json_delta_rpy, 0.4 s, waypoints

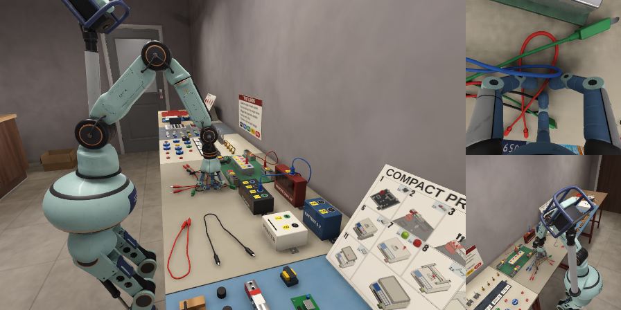R 410 -64 2, 1 -1 -100, -28 -96 1, 21, tips 0 -19 133, 16 9 133, -16 9 133. Base. Camera 242 -1034 499, 25 91 -33, 96 -27 -1

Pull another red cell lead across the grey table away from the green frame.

{"arm": {"position": {"x": -0.1, "y": -0.1, "z": -2.0}, "thumb": {"thumb_x": 0.0, "thumb_y": -0.7, "thumb_z": -0.1}, "index": {"index_x": -0.1, "index_y": 0.1, "index_z": 0.1}, "middle": {"middle_x": -0.3, "middle_y": 0.1, "middle_z": 0.2}}}
